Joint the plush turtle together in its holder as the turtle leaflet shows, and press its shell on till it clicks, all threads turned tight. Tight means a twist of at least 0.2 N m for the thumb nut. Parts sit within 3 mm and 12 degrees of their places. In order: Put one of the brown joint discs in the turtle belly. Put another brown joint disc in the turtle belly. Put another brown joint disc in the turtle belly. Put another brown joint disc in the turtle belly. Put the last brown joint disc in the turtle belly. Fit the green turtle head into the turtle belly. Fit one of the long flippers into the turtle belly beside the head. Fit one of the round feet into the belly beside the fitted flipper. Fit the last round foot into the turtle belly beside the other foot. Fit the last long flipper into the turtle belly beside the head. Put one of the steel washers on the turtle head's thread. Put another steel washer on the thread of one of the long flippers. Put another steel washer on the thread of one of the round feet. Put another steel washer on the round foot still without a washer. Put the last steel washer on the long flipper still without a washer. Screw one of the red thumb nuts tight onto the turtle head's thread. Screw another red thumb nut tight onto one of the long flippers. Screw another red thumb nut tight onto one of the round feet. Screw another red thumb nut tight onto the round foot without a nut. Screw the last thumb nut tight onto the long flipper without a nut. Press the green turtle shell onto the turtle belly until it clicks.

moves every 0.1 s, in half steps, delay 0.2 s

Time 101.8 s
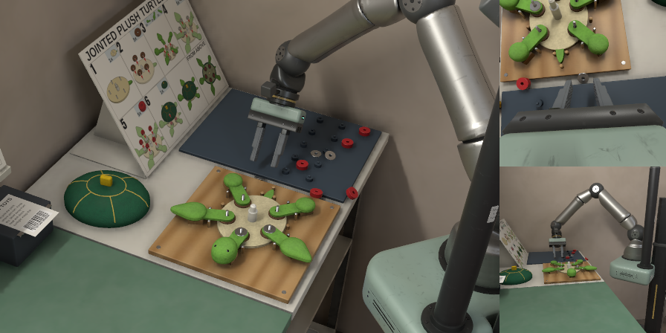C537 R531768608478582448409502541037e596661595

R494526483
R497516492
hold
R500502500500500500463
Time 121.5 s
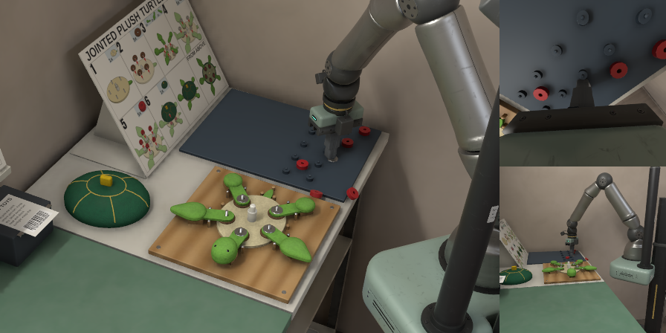C537 R569775626499600500590500544026e591648571

hold
R504486499500500500511
R506470500
R512464498500500500500
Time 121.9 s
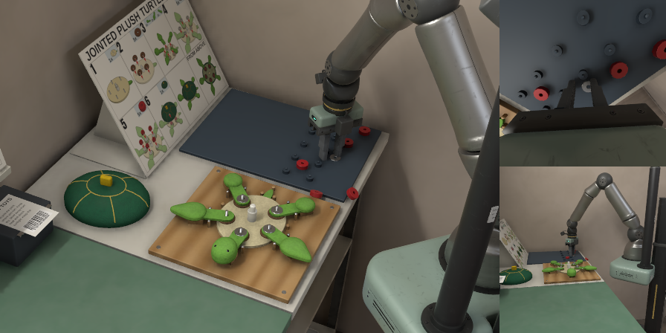C537 R569774626500600500590500544038e592648570

R518470496
R514482497
hold
hold
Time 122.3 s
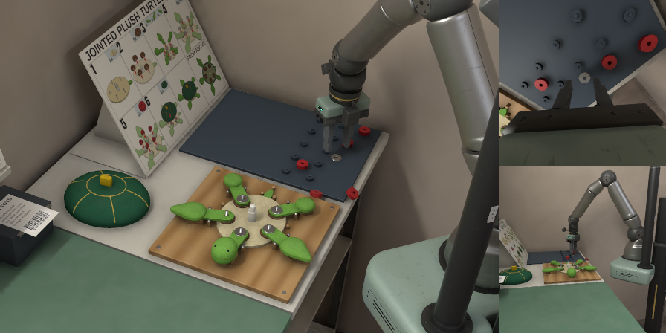C537 R572767626500600500590500544038e596644567

hold
R501518502
R501536502499500498500
R501538502
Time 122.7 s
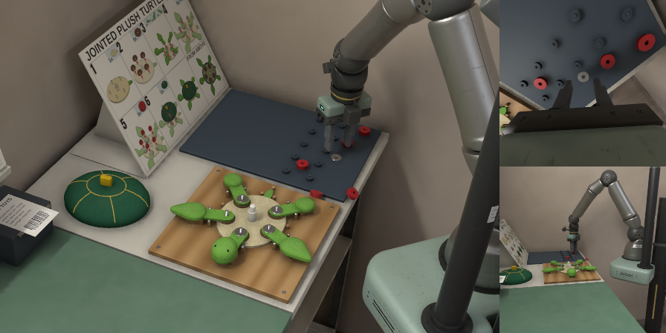C537 R572769626500600500590500544038e595645568

R500528500
R500516500
hold
R500500500500500500463
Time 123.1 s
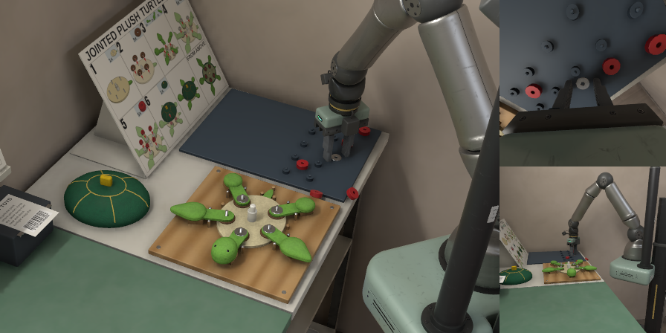C537 R572775626501600499590500544038e592648571

hold
hold
hold
hold
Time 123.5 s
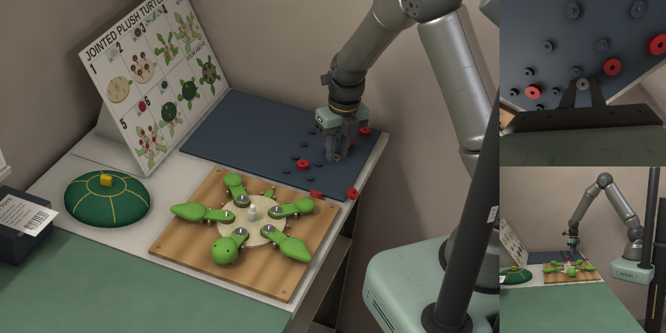C537 R572775626501600499590500544024e592648571

hold
R498472501
R494444496500496500500
R473440471500484500500
R447454447500474500500
R431470431500470500500
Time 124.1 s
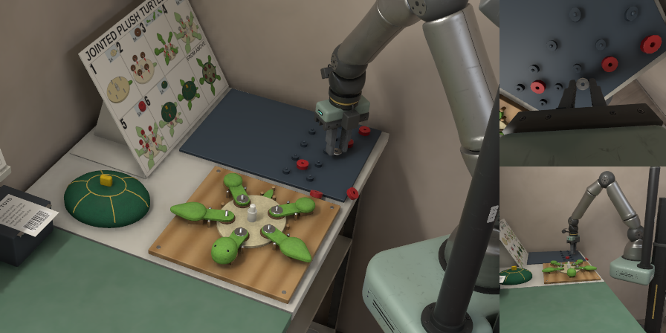C537 R571767625500600500588500547024e596643566

R425480427500470500500
R422486424500470500500
R421486422500470500500
R422488424498470501500e482500468
